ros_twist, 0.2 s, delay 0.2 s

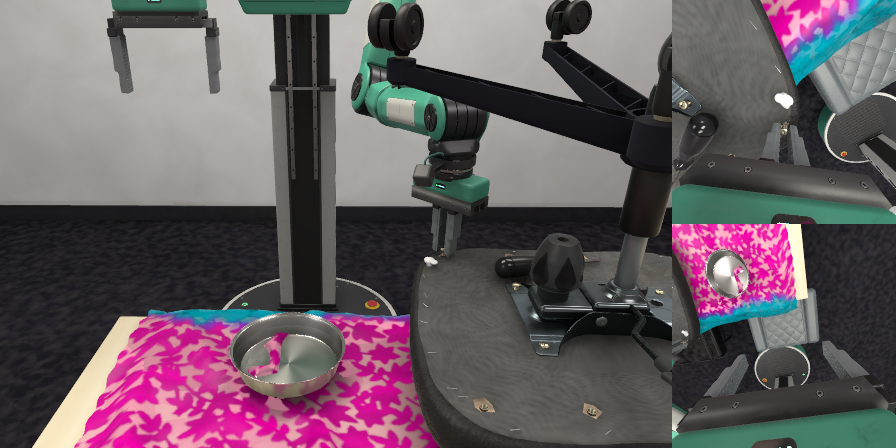R 645 -133 347, 0 0 -100, 0 -100 0, 110. L 619 270 90, -1 1 -100, -72 -69 0, 12. Camera 1384 100 465, -91 -1 -41, -1 100 0

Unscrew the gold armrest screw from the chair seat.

right_twist: {linear: {x: 0.000, y: 0.000, z: 0.000}, angular: {x: 0.00, y: 0.00, z: 0.00}}
right_gripper: {position: 0.110}
left_twist: {linear: {x: -0.001, y: -0.001, z: -0.006}, angular: {x: 0.01, y: 0.04, z: -2.09}}
left_gripper: {position: 0.022}
